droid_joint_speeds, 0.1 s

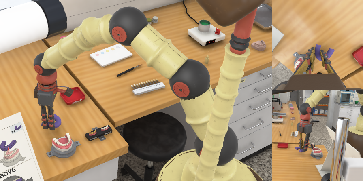R joints -7 32 22 82 0 44 -25, 668 85 57, -1 0 -100, 53 -85 -1, 20. Torso joints 281. Base. Camera -288 929 1288, 43 -64 -64, -79 -61 8

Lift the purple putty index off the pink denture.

[-0.01, 0.12, 0.06, -0.04, -0.01, -0.13, -0.14, 0.86, 0.000, 0.000, 0.000, 0.00]
